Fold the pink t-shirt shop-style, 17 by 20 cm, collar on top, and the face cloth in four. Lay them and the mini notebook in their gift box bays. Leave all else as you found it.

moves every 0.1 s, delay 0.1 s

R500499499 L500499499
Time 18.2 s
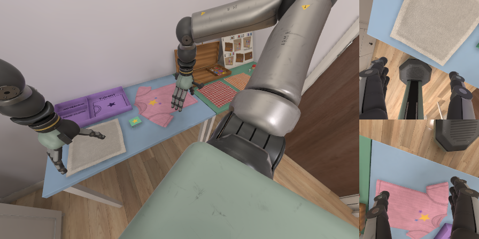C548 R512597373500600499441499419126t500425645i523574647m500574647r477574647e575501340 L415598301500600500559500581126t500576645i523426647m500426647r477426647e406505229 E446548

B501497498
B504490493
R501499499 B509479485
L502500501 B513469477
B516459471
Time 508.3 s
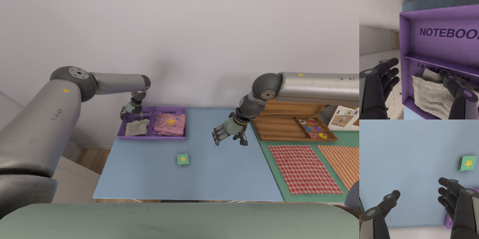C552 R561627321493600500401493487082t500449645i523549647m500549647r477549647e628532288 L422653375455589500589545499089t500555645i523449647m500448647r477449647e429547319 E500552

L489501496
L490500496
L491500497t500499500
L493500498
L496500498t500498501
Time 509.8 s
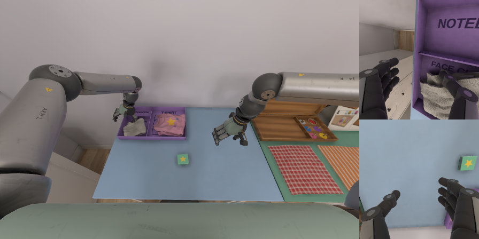C552 R562627321493600500401493487082t500449645i523549647m500549647r477549647e628532288 L413653371455589500589545499087t500553645i523449647m500448647r477449647e420545317 E500552

L491500494e497497499
L492500494t500500501
L494500495
L495499496t500501501
Lt500501500
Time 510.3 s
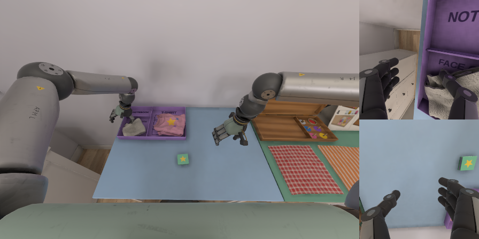C552 R562627321493600500401493487082t500449645i523549647m500549647r477549647e628532288 L409653369455589500589545499087t500553645i523449647m500448647r477449647e417543316 E500552

hold
L499500499
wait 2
L501500500
L504500502
L506500504
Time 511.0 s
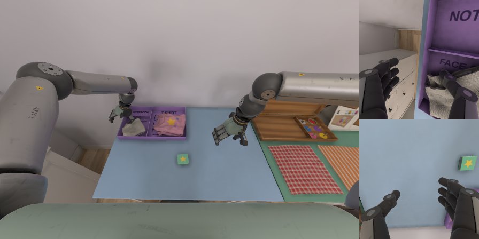C552 R562627321493600500401493487082t500449645i523549647m500549647r477549647e629532288 L410653369455589500589545499087t500553645i523449647m500448647r477449647e418543316 E500552

L508500505t500500499
L510500506t500501499
L511500506
L511500505
L511499504t500502500
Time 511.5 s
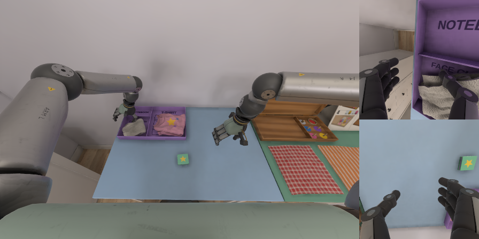C552 R562627321493600500401493487082t500449645i523549647m500549647r477549647e629532288 L415653373455589500589545499086t500552644i523449647m500448647r477449647e424545318 E500552

L512499504
L512499504t500503500
L512499503
L512500502
L511500501
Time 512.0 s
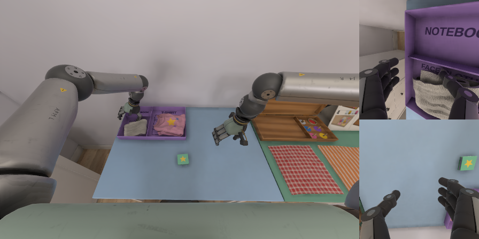C552 R562627321493600500401493487082t500449645i523549647m500549647r477549647e628532288 L421653375455589500589545499087t500553645i523449647m500448647r477449647e430547319 E500552

L510500501
L507500501
L506499500
L503497499
L501494498
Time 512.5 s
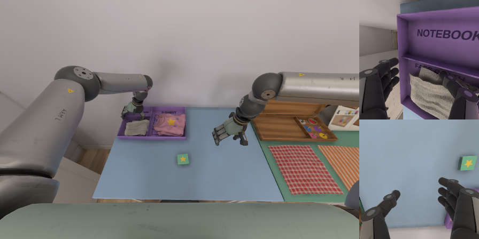C552 R562627321493600500401493487082t500449645i523549647m500549647r477549647e628532288 L425653376454589500589546499088t500554645i523449647m500448647r477449647e433547320 E500552

L499489498
L499486497t500500501
L499484497
L499485497
L499489497t500499500
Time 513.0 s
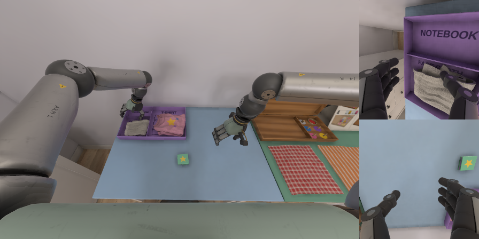C552 R562627321493600500401493487082t500449645i523549647m500549647r477549647e629532288 L426646375454589500589546499089t500555645i523449647m500448647r477449647e431542319 E500552

L499492498
L499495498
hold
hold
hold
L499498498501498499500t500497500i500503500m500503500r500502500
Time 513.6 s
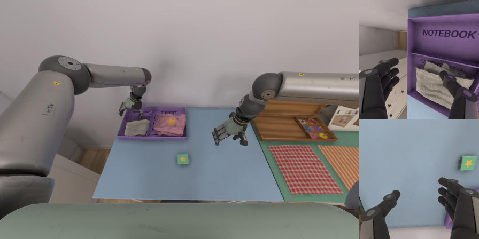C552 R562627321493600500401493487082t500449645i523549647m500549647r477549647e629532288 L425644375454589500589546499088t500554645i523449647m500448647r477449647e430541319 E500552

L498497497502494497500t500493500i500506500m500506500r500506500
L498496495503491496500t500490500i500509500m500510500r500509500
L498496494504489496500t500489500i500511500m500511500r500511500
L497495493504487495500i500512500m500512500r500511500
L498495493505486494500t500494500i500512500m500512500r500511500
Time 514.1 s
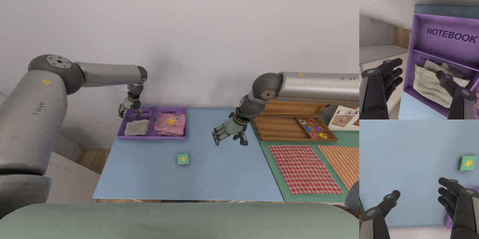C552 R562627321493600500401493487082t500449645i523549647m500549647r477549647e629532288 L425642373461592498590539517066t500543645i523460647m500460647r477460647e424539317 E500552

L497496493505485494500t500495500i500510500m500510500r500511500
L497497492505485494500t500493500i500505500m500505500r500505500
L497497492505485494500t500491500i500504500m500504500r500504500
L497497492505485494500t500495500
L497497492505485494500t500495500
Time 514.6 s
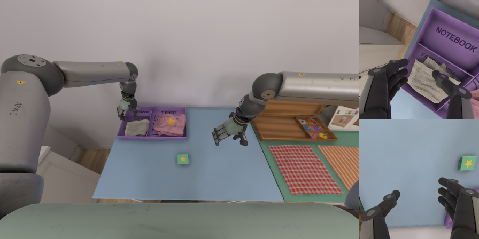C552 R562627321493600500401493487082t500449645i523549647m500549647r477549647e629532288 L424641369472596498585526546048t500535645i523469647m500469647r477469647e413538314 E500552

L497498492505485494500t500497499i500502499m500502499r500503499
L498498492505485494500t500494499i500503499m500503499r500504499
L498499491504485494500t500498500i500499500m500500499r500501500
L497499491503485495500i500499500m500499500r500499500
L497499492503484495500e488499493
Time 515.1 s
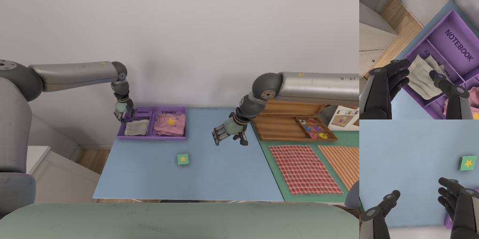C552 R562627321493600500401493487082t500449645i523549647m500549647r477549647e629532288 L423640365482598499571513570042t500531645i523471646m500471646r477471647e402539308 E500552

L497500492502484495500e491495494
L497500491501484495500e491498494
L497500491501484495500e489503493
L496501491501484494500e489505493
L497502491501484494500
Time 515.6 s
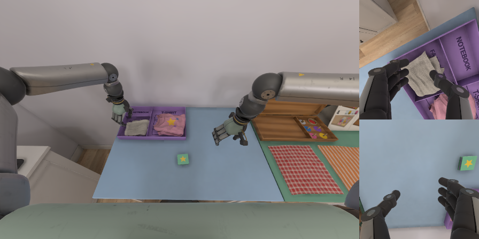C552 R562627321493600500401493487082t500449645i523549647m500549647r477549647e629532288 L421641361492600498547505588043t500532645i523470646m500470646r477470647e395539304 E500552

L497502491501485495500
L497503491501485495500
L497504491501484495500
L498505491501484495500
L499505493501484495500
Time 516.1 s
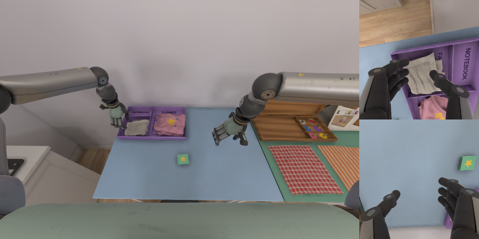C552 R562627321493600500401493487082t500449645i523549647m500549647r477549647e629532288 L420643357502600499519500598043t500532645i523470646m500470646r477470647e387542298 E500552

L499509493500485495500
L499513494499487496500
L500513496499490497500
L500512497500492498500
L500507497500496499500
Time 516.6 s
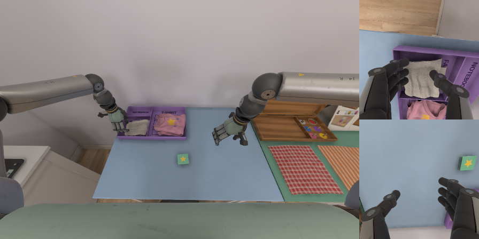C552 R562627321493600500401493487082t500449645i523549647m500549647r477549647e629532288 L420650355509600500497501600043t500532645i523470646m500470646r477470647e384547295 E500552

hold
hold
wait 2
L501499500
hold
hold
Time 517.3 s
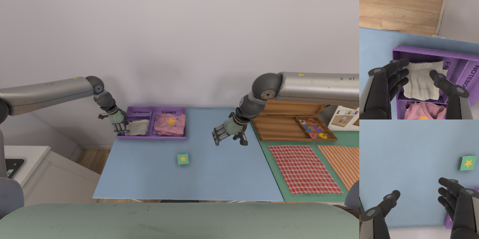C552 R562627321493600500401493487082t500449645i523549647m500549647r477549647e629532288 L420650355509600500496501600043t500532645i523470646m500470646r477470647e384547295 E500552

hold
L501501500
L501504500500499501500
L501507501
L500510501500499501500
L500512501500499501500
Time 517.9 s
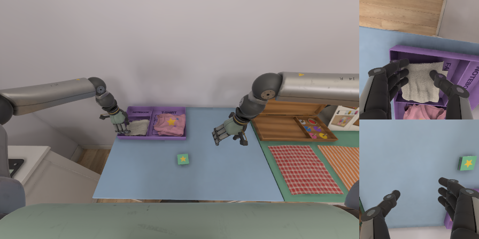C552 R562627321493600500401493487082t500449645i523549647m500549647r477549647e629532288 L420654356508600499495501600043t500532645i523470646m500470646r477470647e385549296 E500552

L500512500
L500509499
L500506499
L500503499
hold
